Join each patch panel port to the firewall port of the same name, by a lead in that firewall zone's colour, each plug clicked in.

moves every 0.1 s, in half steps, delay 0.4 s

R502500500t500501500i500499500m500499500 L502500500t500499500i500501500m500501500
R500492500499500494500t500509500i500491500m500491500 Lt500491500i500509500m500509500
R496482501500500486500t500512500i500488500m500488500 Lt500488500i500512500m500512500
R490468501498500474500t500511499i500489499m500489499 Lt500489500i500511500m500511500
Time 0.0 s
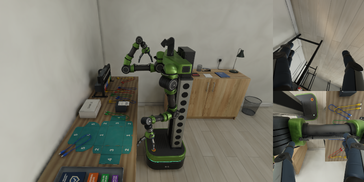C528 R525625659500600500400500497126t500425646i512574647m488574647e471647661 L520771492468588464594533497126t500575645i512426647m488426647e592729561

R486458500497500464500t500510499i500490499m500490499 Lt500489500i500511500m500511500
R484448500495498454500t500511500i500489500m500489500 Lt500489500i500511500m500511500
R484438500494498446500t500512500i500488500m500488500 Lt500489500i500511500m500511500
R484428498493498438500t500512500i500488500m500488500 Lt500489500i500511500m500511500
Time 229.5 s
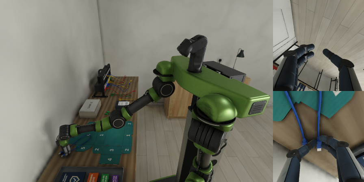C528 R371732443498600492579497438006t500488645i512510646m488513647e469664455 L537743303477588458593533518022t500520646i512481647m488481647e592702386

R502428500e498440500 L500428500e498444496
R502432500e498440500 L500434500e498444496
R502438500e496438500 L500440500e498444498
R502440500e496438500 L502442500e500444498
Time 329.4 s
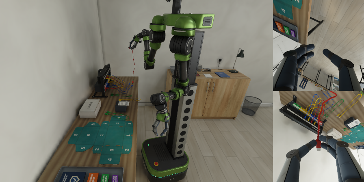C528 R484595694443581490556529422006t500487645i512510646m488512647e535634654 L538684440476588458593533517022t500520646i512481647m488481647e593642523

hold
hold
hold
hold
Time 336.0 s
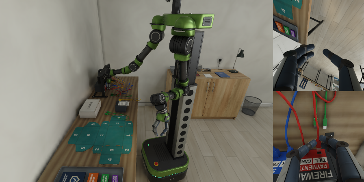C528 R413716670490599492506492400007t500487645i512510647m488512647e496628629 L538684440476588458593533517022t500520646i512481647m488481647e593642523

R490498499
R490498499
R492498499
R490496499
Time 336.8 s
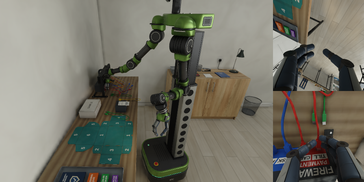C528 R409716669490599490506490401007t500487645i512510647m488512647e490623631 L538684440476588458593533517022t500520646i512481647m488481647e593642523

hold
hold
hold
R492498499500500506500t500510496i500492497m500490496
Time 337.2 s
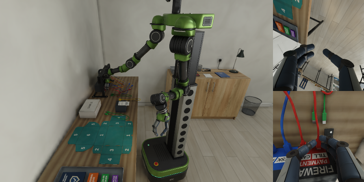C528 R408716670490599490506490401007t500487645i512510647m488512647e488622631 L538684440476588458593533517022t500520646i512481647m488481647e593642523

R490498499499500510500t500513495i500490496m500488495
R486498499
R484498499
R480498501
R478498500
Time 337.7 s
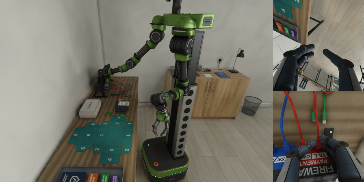C528 R408716670490599490506490401007t500487645i512510647m488512647e488621631 L538684440476588459593533517022t500520646i512481647m488481647e593642523

R474498500
R472496500
hold
hold
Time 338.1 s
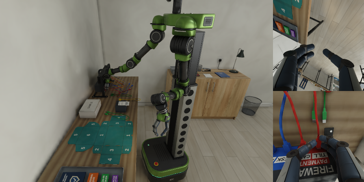C528 R408716670487599489506490401007t500488645i512510647m488512647e488622631 L539684440476588459593533517022t500520646i512481647m488481647e593642523

hold
hold
R490500499
R500498498t500512495
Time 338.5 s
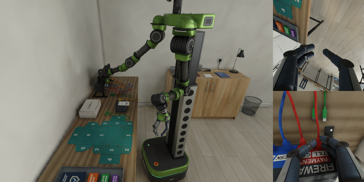C528 R407716670488599489506490401007t500488645i512511646m488513647e485619632 L539684440476588459593533517022t500520646i512481647m488481647e593642523

R502500498t500507496i500494497m500492496
Rt500499499i500502499m500500498
Rt500493500i500508500m500506499
Rt500493501i500509501m500507500
Rt500493501i500508501m500507500
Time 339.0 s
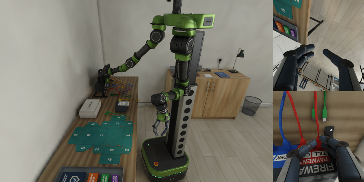C528 R407716670487599489506490401007t500488645i512511646m488513647e486620632 L539684440476588459593533517022t500520646i512481647m488481647e593642523

R502496498t500497501i500503501m500506501
Rt500499500i500501500
hold
Ri500499500
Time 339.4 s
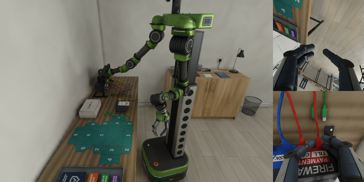C528 R406716669486598489506490401019t500481645i512518646m488517646e488622631 L538684440476588458593533517022t500520646i512481647m488481647e593642523

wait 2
R512478501
R524456504500506502500m500500501
R540436507496520506500m500499500
R554424506489534511500m500498500
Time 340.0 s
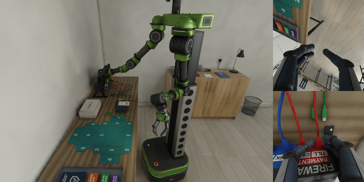C528 R406716669486598489506490401023t500479645i512519647m488521647e489622631 L538684440476588458593533517022t500520646i512481647m488481647e593642523

R558416506485548515500
R558410506483558519500
R552406506481564519500
R550406507481566519500
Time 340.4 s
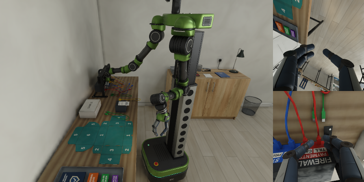C528 R410710670484598489501489401023t500479645i512519647m488521647e495628629 L538684440476588458593533517022t500520646i512481647m488481647e593642523

R551412510481568519500
R555420512483568519500
R563432514483568517500
R573444517483568515500
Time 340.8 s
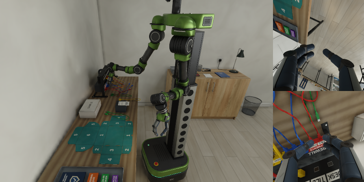C528 R418696671470595488472479406023t500479645i512519647m488520647e507636627 L538684440476588458593533517022t500520646i512481647m488481647e593642523

R583460522483568515500
R591474524485570513500
R598486527485570513500
R604492529485570511500
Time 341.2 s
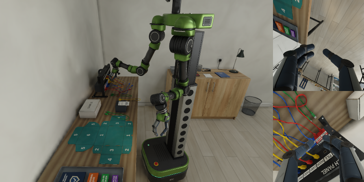C528 R426683673457590493443466425023t500479645i512519647m488520647e515639626 L538684440476588458593533517022t500520646i512481647m488481647e593642523

R608496532485570511500
R608500532487570511500
R604506529489570511500
R600514529489570509500
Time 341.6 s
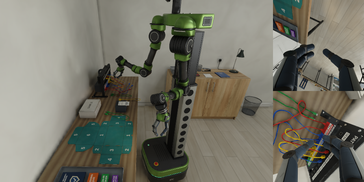C528 R440679678449586503422456455023t500479645i512519647m488520647e525643624 L538684440476588458593533517022t500520646i512481647m488481647e593642523

R592528527489570507500
R583542524488570505500
R569558519488570503500
R557572514486568501500
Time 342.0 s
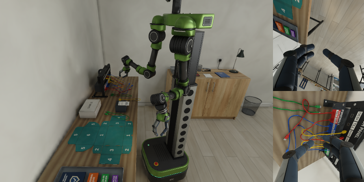C528 R457679683448583518415448491023t500479645i512519647m488520647e535645620 L538684440476588458593533517022t500520646i512481647m488481647e593642523

R543580511486564499500
R535584509486560497500
R528578508490552497500
R522568506492544497500
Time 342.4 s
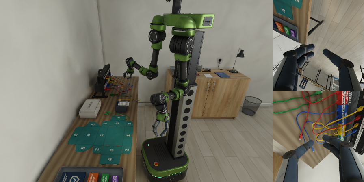C528 R470686687454583531420446527023t500479645i512519647m488520647e541646616 L538684440476588459593533517022t500520646i512481647m488481647e593642523

R516546503494530498500
hold
hold
hold
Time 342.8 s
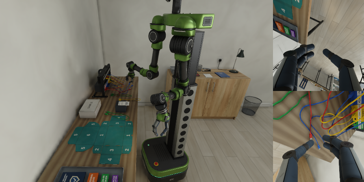C528 R475699689467586538433450554023t500479645i512519647m488520647e542646616 L538684440476588459593533517022t500520646i512481647m488481647e593642523

hold
B500498500
B498490500
B495478499
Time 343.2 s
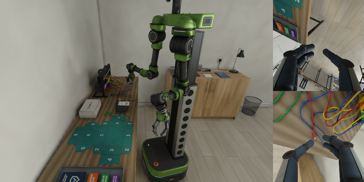C528 R477704689472587540438452562023t500479645i512519647m488520647e541646616 L538684440476588458593533517022t500520646i512481647m488481647e593642523

B493469498
B494469498
B496479499
hold
hold
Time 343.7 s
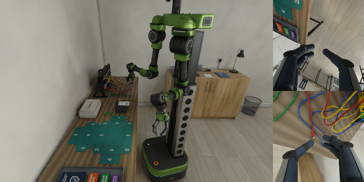C528 R477703692472587540438451562023t500479645i512519647m488520647e541646620 L538685443476588459593533517022t500520646i512481647m488481647e593642527

hold
hold
hold
hold
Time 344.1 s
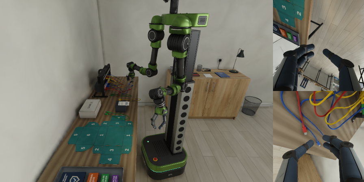C528 R477705706472588539438452563023t500479645i512519647m488520647e541646630 L537683457476587458593533516022t500520646i512481647m488481647e593642536

hold
hold
hold
hold
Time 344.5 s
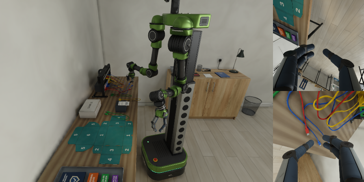C528 R477703701472587540438451562023t500479645i512519647m488520647e541646629 L537685452476588459593533517022t500520646i512481647m488481647e593642535

hold
hold
hold
R500514502494500496500
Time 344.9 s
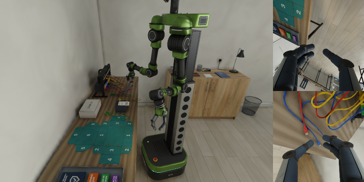C528 R477704703472587539438452562023t500479645i512519647m488520647e541646630 L537684454476588458593533517022t500520646i512481647m488481647e593642536

R500528502487500489500
R498546502479502481500
R498556502476502476500
R498562502474502476500
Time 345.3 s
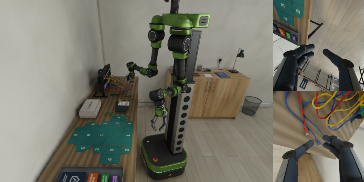C528 R477704703472587540438452562023t500479645i512519647m488520647e541646629 L537684453476588459593533517022t500520646i512481647m488481647e593642535

R498560502476502476500
R500550502477502480500
R500536500483502483500
R502520500489502489500
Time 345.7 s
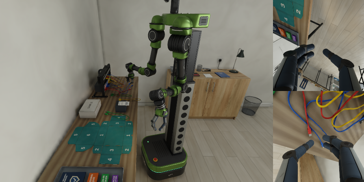C528 R477710703479593532435463566023t500479645i512519647m488520647e536645635 L537684453476588459593533517022t500520646i512481647m488481647e593642536

R502508498
R502502498
hold
hold
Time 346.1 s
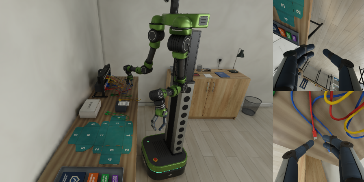C528 R476719703491598520432479571023t500479645i512519647m488520647e527642644 L537684453476588459593533517022t500520646i512481647m488481647e593642536

hold
hold
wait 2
R502498496
hold
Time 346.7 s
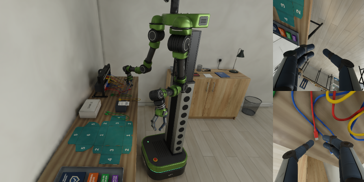C528 R476721703494598517432483572023t500479645i512519647m488520647e526641646 L537684453476588459593533517022t500520646i512481647m488481647e593642536

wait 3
R498516496494498496500
R494532494489496489500
R493546491485496485500
R495548492483498485500
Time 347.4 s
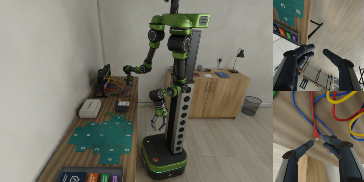C528 R476721703494598517432483572023t500479645i512519647m488520647e526641645 L537684453476588459593533517022t500520646i512481647m488481647e593642536

R498542494
R502534494492500493500
R511522489
R519512481500502498500
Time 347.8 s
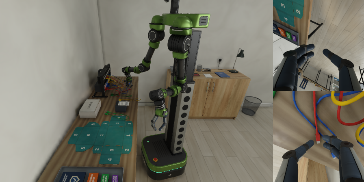C528 R476726702499599512430491571023t500479645i512519647m488520647e522639649 L537684453476588459593533517022t500520646i512481647m488481647e593642536

R526504476500520500500
R526504476500536500500
R519506481500536500500m500499500
R511508491
